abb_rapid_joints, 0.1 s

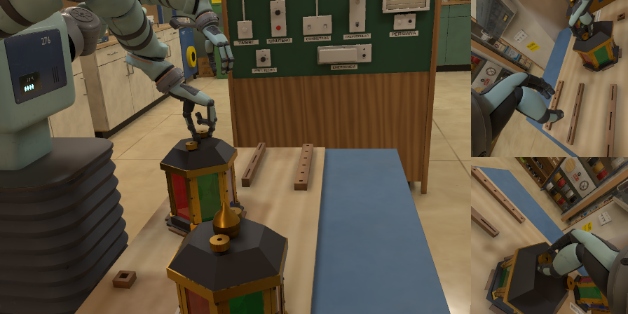R joints 116 26 -105 111 -139 81 -84, 426 40 201, 0 -1 -100, 100 0 0, 11, tips 12 23 105, 13 55 106, 5 38 58. L joints 62 107 -57 126 119 -51 11, 405 312 289, 0 0 -100, -79 61 0, 34, tips 13 -16 104, 20 -62 105, 6 -62 105. Torso joints 290. Base. Camera 720 -859 491, -23 91 -35, 97 21 -8
T_ROB_R: MoveAbsJ [115.7,26.0,-105.2,111.0,-139.3,80.6,-84.2], vmax, fine, tool0;
T_ROB_R: g_MoveTo 11.2;
T_ROB_R: Set_thumb [12.1,22.7,104.6];
T_ROB_R: Set_index [13.5,55.1,105.9];
T_ROB_R: Set_middle [5.4,37.8,58.4];
T_ROB_L: MoveAbsJ [62.4,107.0,-56.7,125.6,119.3,-51.2,11.1], vmax, fine, tool0;
T_ROB_L: g_MoveTo 33.8;
T_ROB_L: Set_thumb [12.7,-16.0,104.3];
T_ROB_L: Set_index [20.1,-62.5,105.4];
T_ROB_L: Set_middle [5.7,-62.2,104.8];
Set_torso [290.2];
Set_base [0.0,0.0,0.0];

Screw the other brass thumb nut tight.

T_ROB_R: MoveAbsJ [115.7,26.0,-105.2,111.0,-139.2,80.7,-84.2], vmax, fine, tool0;
T_ROB_R: g_MoveTo 16.7;
T_ROB_R: Set_thumb [14.5,18.6,104.6];
T_ROB_R: Set_index [12.6,59.0,105.9];
T_ROB_R: Set_middle [5.4,37.8,57.6];
T_ROB_L: Set_thumb [13.1,-15.8,104.3];
T_ROB_L: Set_index [20.1,-62.6,105.3];
Set_base [-0.1,0.0,0.0];
